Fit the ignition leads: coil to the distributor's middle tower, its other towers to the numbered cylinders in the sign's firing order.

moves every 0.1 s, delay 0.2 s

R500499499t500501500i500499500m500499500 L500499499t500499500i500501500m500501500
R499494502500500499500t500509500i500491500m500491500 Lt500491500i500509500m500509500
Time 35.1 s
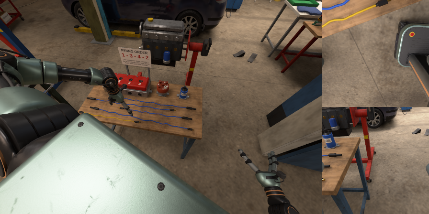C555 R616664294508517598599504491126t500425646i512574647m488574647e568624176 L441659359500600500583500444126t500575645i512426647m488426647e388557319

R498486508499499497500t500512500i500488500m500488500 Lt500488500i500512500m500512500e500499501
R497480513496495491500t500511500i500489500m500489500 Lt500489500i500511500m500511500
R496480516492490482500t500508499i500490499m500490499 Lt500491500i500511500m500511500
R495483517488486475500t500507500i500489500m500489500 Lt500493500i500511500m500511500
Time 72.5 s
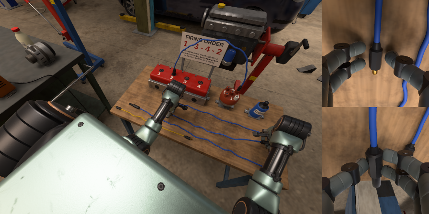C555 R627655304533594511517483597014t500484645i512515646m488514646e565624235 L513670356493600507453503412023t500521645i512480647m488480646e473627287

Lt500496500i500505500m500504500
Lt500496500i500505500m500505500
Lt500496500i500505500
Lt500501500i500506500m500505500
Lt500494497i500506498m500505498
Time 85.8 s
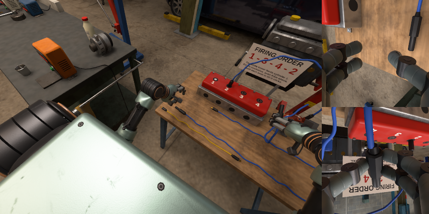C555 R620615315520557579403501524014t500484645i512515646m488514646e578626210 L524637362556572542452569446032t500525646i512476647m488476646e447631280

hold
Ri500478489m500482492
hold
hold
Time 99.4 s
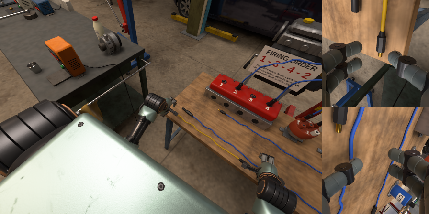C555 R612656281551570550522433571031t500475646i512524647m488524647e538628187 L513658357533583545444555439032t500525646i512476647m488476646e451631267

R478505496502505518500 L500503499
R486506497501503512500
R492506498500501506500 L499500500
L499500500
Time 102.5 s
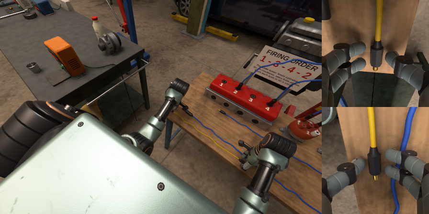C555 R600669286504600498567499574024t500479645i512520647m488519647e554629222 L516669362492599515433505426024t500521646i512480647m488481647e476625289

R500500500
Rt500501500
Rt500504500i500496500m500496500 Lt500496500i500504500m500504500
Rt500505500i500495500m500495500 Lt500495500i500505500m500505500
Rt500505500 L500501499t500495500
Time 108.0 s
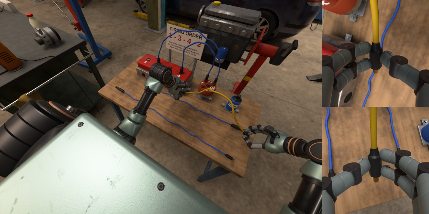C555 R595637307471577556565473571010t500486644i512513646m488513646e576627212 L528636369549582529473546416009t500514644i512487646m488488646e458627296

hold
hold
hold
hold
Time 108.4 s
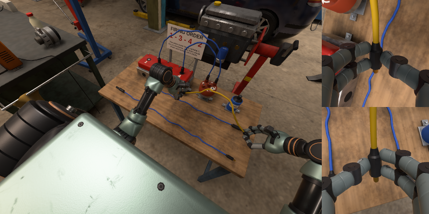C555 R595637307471577556565473571010t500486644i512513646m488513646e576627212 L528636369549582529473546416009t500514644i512487646m488488646e458627295

R501498507502501501500 L506498503500498497500
R504497516504502503500 L515496507500496494500
R508497527508503505500 L523495511500493489500
R509498535512505508500 L528496514500491484500
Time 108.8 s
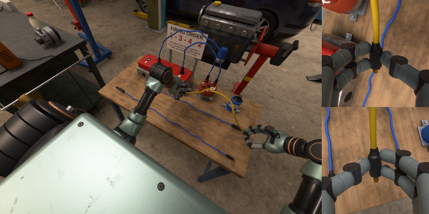C555 R595637308471577557565473571010t500486644i512513646m488513646e577627212 L529636369550581529474546415009t500514644i512487646m488488646e459627296

R510498541515507511500 L531496516498488479500
R510498542516509513500 L532495516497487477500t500475487i500524488m500521489
R511497542517510514500 L531495515496487476500t500471484i500526486m500524487
R511497540516511515500 L530495514496487476500t500468481i500529484m500527485
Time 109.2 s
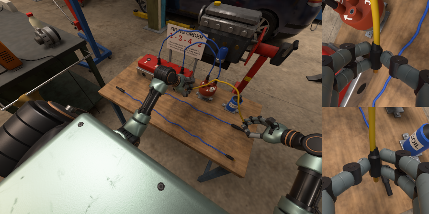C555 R598636319468567567571471564010t500486644i512513646m488513646e577625218 L538635374560573534490549413009t500514644i512487646m488488646e463627295

R512496538516512515500 L529495514495487475500t500467480i500530483m500528484
R512496538515513515500 L528495513494487475500
R512495536514513515500 L525494512494488475500
R511493536514513516500t500533480 L524494511493488475500
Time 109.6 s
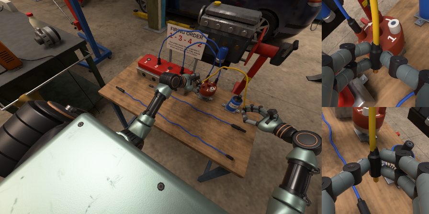C555 R604634339468539586586475544010t500486644i512513646m488513646e577624224 L554633382575550544526538411009t500514644i512487646m488488646e467627293

R510492534513513515500 L522495510493489477500t500472484i500526485m500524487
R508493532511512514500 L521495509494490479500t500477489i500522489m500520490
R506496528508510511500 L518498508495492483500
R504498523506508508500 L514501507496494487500
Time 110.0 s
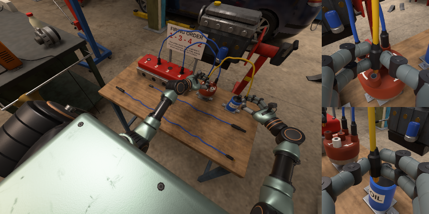C555 R609632354478516596596489524010t500486644i512513646m488513646e576622233 L564630387580528553550516415009t500514644i512487646m488488646e473626291

R501500515504505504500 L509503505498496492500
R500502507502502502500 L505504503
R499502502 L502501500500499499500
R499500500 L500499499
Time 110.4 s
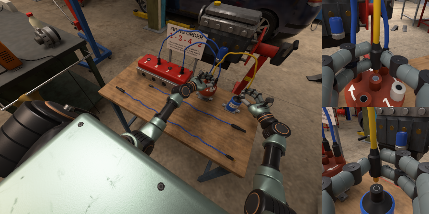C555 R611631364488504599599499512010t500486644i512513646m488513646e574619240 L570631390579516559560501420009t500514645i512487646m488488646e477624290

hold
hold
hold
hold
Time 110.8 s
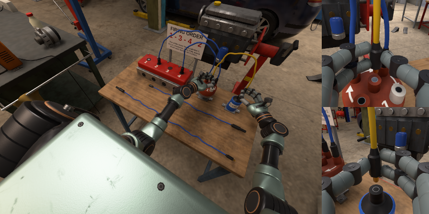C555 R612632365488504599599500512010t500486644i512513646m488513646e575618241 L571631390579516560560500420009t500514645i512487646m488488646e478624291

R499498499
hold
R498498499
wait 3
R500501499 L500501499501500501500
R500503499 L500503498502501502500
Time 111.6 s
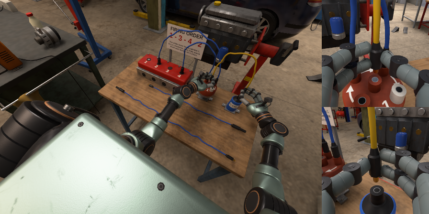C555 R611631365488504599599500512010t500486644i512513646m488513646e574618241 L571631390579516560560500420009t500514645i512487646m488488646e478624291

R500504499 L500504498502501502500
R499505499501500500500 L499504499502501502500
R499505499 L499504499
R499505499t500532481i500469482m500469482 L499504499
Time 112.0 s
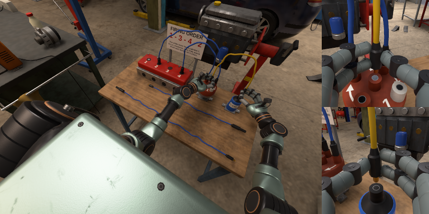C555 R611633365488504599599500512010t500486644i512513646m488513646e575618241 L571633390579516559560503420009t500514645i512487646m488488646e478624291

R499505499 L499505499
R499505499 L499506499
R499506499 L500506499
R499506499 L500505499
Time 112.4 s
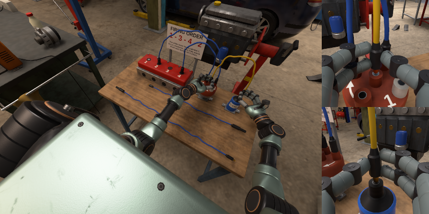C555 R611636365488503599599500512010t500486644i512513646m488513646e575618242 L571635390579516559559504420009t500514645i512487646m488488646e478624291

Lt500474487i500523488m500521490
L500504500t500471484i500526486m500524488
Lt500468481i500529484m500526486
Lt500466479i500530482m500527484
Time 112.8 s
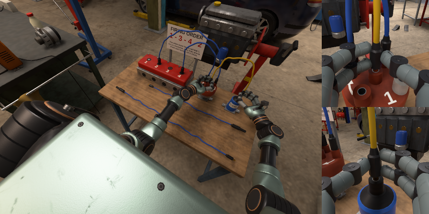C555 R612637365488502599599500512010t500486644i512513646m488512646e576617243 L571637391579516559559504420009t500514645i512487646m488489646e478624292

Lm500527485
R499505499 L500504499
R499509500 L500508499
R499513500 L500513500
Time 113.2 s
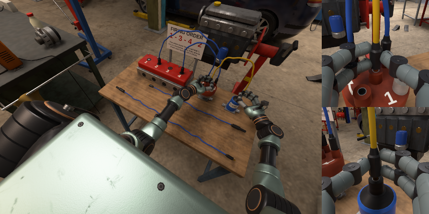C555 R612637365488502599599500512010t500486644i512513646m488512646e576617243 L571637391579516559559504420009t500514645i512487646m488489646e478624292

R499514500 L500514500
R499517500 L501516500
R500519501 L501518501
R500521501t500535477i500472484m500471484 L501520501498500502500
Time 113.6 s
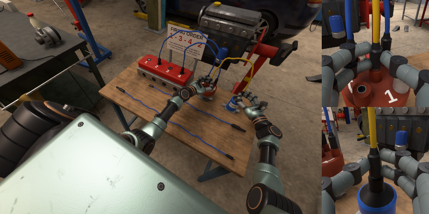C555 R612638366488501599599499512010t500486644i512513646m488513646e577616245 L572638392579515559559504420009t500514645i512487646m488489646e479624294

R499519501 L501518500t500465477i500528485
R499520501 L501519500
hold
R500518501 L501517501
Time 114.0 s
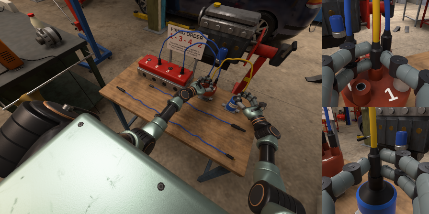C555 R613640367488500599599499512010t500486644i512513646m488513646e579615248 L572639393579514560560505420009t500514644i512487646m488489646e480624295

R500512500 L500511500
R500506500 L500505500
R500501499 L500500500
R500497499 L499497499
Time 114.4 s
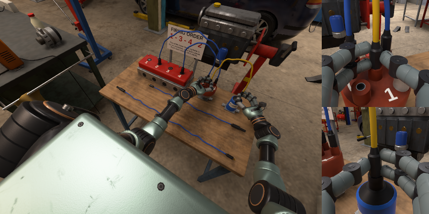C555 R613639367488501599599499512010t500486644i512513646m488513646e578615247 L572639392579514560560505420009t500514644i512487646m488489646e480624295

L499497499
R499499499 L499498499
R499504500 L500503499
R499507500 L500506500t500468480i500526487m500524487
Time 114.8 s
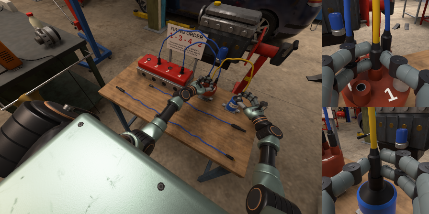C555 R612639365488503599599500512010t500486644i512513646m488512646e576617243 L571639390579517559560504420009t500514644i512487646m488489646e478624292

R499505500 L499504500t500472484i500523489m500521489
R499503500 L499503500t500469481i500525487m500524487
Lt500466478i500528485m500527486
Lm500527485
